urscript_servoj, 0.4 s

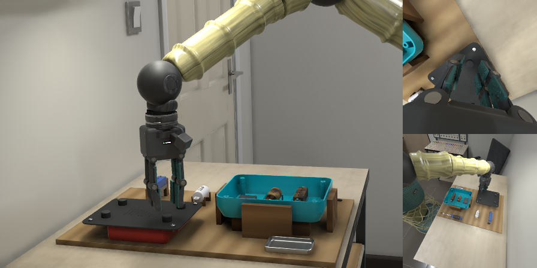R joints 127 -3 45 78 -37 -64 106, 794 165 950, 0 1 -100, 82 58 0, 33. Torso joints 527. Base. Camera 394 1362 1339, 25 -95 -20, -97 -25 -4
servoj([2.2167, -0.0479, 0.7908, 1.3531, -0.6509, -1.1127, 1.8531])
rq_move(180)
set_torso([0.527])
set_base([0.000, 0.000, 0.0000])

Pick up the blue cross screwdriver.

servoj([2.2895, 0.0579, 0.8202, 1.4802, -0.6863, -1.1274, 1.7596])
rq_move(151)
